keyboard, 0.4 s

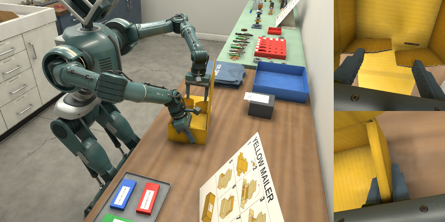R 108 721 899, 43 89 -10, -22 -1 -98, 9. L 144 658 1140, 0 100 -1, -95 0 31, 76. Base. Camera 746, 0 54 84, 100 0 0

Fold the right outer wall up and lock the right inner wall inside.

R> d4 r25 i1 j1 x1 L> d4 r7 s1 l1
